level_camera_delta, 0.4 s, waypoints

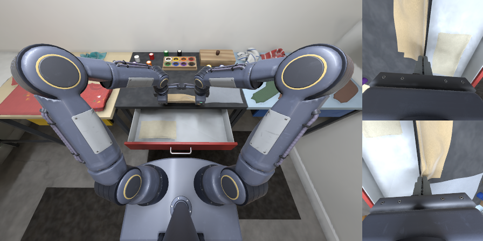R 97 558 452, 0 97 24, 1 -24 97, 2. L -93 557 453, 0 97 24, -1 24 -97, 2. Base. Head 0 60. Camera 1427, 0 87 50, 100 0 0

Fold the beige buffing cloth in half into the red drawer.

R500467477488500500498 L500467478489500500498 B500500500
